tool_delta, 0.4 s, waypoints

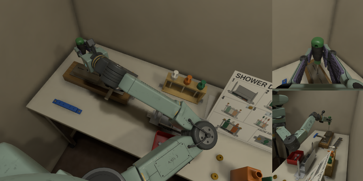R -184 545 526, -58 31 75, 79 -1 62, 32. Base. Camera 797, 6 85 52, 100 -7 0

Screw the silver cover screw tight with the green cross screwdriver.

R499501502500469501495 B500500500
